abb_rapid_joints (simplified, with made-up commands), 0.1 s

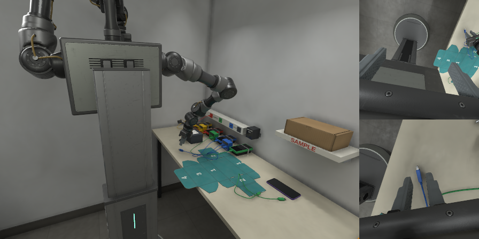R joints -15 73 -38 111 -25 -25 57, 274 -445 68, 26 17 -95, 56 -83 1, 24. L joints 162 -3 -103 112 -31 57 -130, 260 -58 639, 0 0 -100, 0 -100 0, 110. Torso joints 913. Base. Camera -791 100 653, 85 -41 -32, -43 -90 3
T_ROB_R: MoveAbsJ [-15.1,73.1,-37.8,111.3,-24.6,-24.5,57.4], v10, fine, tool0;
T_ROB_R: g_MoveTo 24.2;
T_ROB_L: MoveAbsJ [162.3,-3.3,-103.3,112.2,-30.8,56.6,-130.2], v10, fine, tool0;
T_ROB_L: g_MoveTo 110.0;
Set_torso [913.2];
Set_base [0.0,0.0,0.0];

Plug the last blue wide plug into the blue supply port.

T_ROB_R: MoveAbsJ [-14.9,72.3,-38.0,110.2,-24.4,-24.2,56.5], v50, fine, tool0;
T_ROB_R: g_MoveTo 20.2;
Set_base [-0.1,0.0,0.0];
